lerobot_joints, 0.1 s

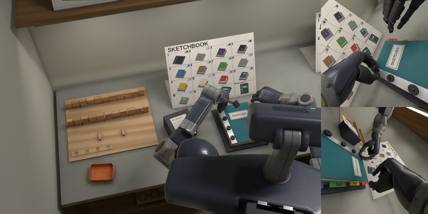R joints 2 48 -19 42 78 -61 -99, 658 27 97, 38 41 -83, 4 89 45, 9, tips 15 30 124, 15 64 126, 6 44 74, -10 40 66, -21 39 60. L joints 32 46 -57 72 33 -62 7, 625 177 61, 0 0 -100, -97 26 1, 12, tips 16 -34 124, 24 -61 125, 5 -60 125, -10 -41 59, -21 -40 53. Torso joints 604. Base. Camera -494 141 1422, 61 18 -77, 23 -97 -4
{"right_j1.pos": 1.7, "right_j2.pos": 48.5, "right_j3.pos": -18.9, "right_j4.pos": 41.8, "right_j5.pos": 78.4, "right_j6.pos": -60.5, "right_j7.pos": -98.6, "right_grip.pos": 10, "right_thumb_x.pos": 14.9, "right_thumb_y.pos": 29.6, "right_thumb_z.pos": 124.2, "right_index_x.pos": 15.2, "right_index_y.pos": 63.6, "right_index_z.pos": 125.5, "right_middle_x.pos": 6.4, "right_middle_y.pos": 43.8, "right_middle_z.pos": 74.1, "right_ring_x.pos": -9.6, "right_ring_y.pos": 40.0, "right_ring_z.pos": 66.2, "right_little_x.pos": -21.3, "right_little_y.pos": 39.3, "right_little_z.pos": 59.6, "left_j1.pos": 32.5, "left_j2.pos": 46.1, "left_j3.pos": -56.6, "left_j4.pos": 71.6, "left_j5.pos": 33.4, "left_j6.pos": -62.4, "left_j7.pos": 6.6, "left_grip.pos": 12, "left_thumb_x.pos": 16.1, "left_thumb_y.pos": -34.0, "left_thumb_z.pos": 124.2, "left_index_x.pos": 24.1, "left_index_y.pos": -61.4, "left_index_z.pos": 125.1, "left_middle_x.pos": 5.4, "left_middle_y.pos": -59.8, "left_middle_z.pos": 124.8, "left_ring_x.pos": -10.0, "left_ring_y.pos": -41.1, "left_ring_z.pos": 58.9, "left_little_x.pos": -21.3, "left_little_y.pos": -39.7, "left_little_z.pos": 53.3, "t1.pos": 603.5, "forward.pos": 0.0, "left.pos": 0.0, "turn_left.pos": 0.0}

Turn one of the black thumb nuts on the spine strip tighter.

{"right_j1.pos": 1.8, "right_j2.pos": 48.4, "right_j3.pos": -18.9, "right_j4.pos": 41.9, "right_j5.pos": 78.4, "right_j6.pos": -60.5, "right_j7.pos": -98.6, "right_grip.pos": 9, "right_thumb_x.pos": 14.9, "right_thumb_y.pos": 29.9, "right_thumb_z.pos": 124.2, "right_index_x.pos": 15.5, "right_index_y.pos": 63.7, "right_index_z.pos": 125.7, "right_middle_x.pos": 6.4, "right_middle_y.pos": 43.7, "right_middle_z.pos": 74.1, "right_ring_x.pos": -9.6, "right_ring_y.pos": 40.0, "right_ring_z.pos": 65.8, "right_little_x.pos": -21.1, "right_little_y.pos": 39.3, "right_little_z.pos": 59.7, "left_j1.pos": 33.6, "left_j2.pos": 48.1, "left_j3.pos": -56.2, "left_j4.pos": 67.9, "left_j5.pos": 45.8, "left_j6.pos": -61.1, "left_j7.pos": -11.4, "left_grip.pos": 0, "left_thumb_x.pos": 16.6, "left_thumb_y.pos": -49.2, "left_thumb_z.pos": 119.1, "left_index_x.pos": 22.0, "left_index_y.pos": -52.7, "left_index_z.pos": 122.4, "left_middle_x.pos": 5.6, "left_middle_y.pos": -54.2, "left_middle_z.pos": 121.9, "left_ring_x.pos": -10.0, "left_ring_y.pos": -41.5, "left_ring_z.pos": 56.7, "left_little_x.pos": -21.2, "left_little_y.pos": -40.5, "left_little_z.pos": 52.0, "t1.pos": 603.6, "forward.pos": 0.0, "left.pos": 0.0, "turn_left.pos": 0.0}
